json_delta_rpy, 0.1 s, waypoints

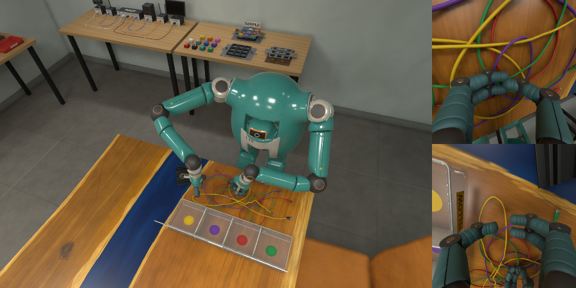R 409 -228 806, 0 2 -100, -95 -31 0, 17, tips 0 -17 129, 12 17 131, -12 16 131. L 319 -60 766, -5 -34 -94, -16 -93 34, 0, tips 0 6 128, 12 -2 129, -12 -2 129. Base. Camera 1056 181 2017, -60 -28 -75, -37 93 -4

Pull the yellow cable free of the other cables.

{"right": {"position": {"x": 0.0, "y": -0.4, "z": -0.9}, "rotation": {"roll": 0.0, "pitch": 0.0, "yaw": -0.1}, "thumb": {"thumb_x": 0.0, "thumb_y": -0.8, "thumb_z": 0.2}, "index": {"index_x": 0.0, "index_y": -0.1, "index_z": 0.1}, "middle": {"middle_x": 0.0, "middle_y": 0.9, "middle_z": -1.2}}, "left": {"position": {"x": -0.1, "y": -1.0, "z": -2.1}, "rotation": {"roll": -0.2, "pitch": 0.2, "yaw": 0.0}, "thumb": {"thumb_x": 0.0, "thumb_y": -2.5, "thumb_z": -1.4}, "index": {"index_x": 0.0, "index_y": 1.0, "index_z": -0.6}, "middle": {"middle_x": 0.0, "middle_y": 1.9, "middle_z": -0.9}}, "base": {"forward": 0.0, "left": -0.3, "turn_left": 0.0}}
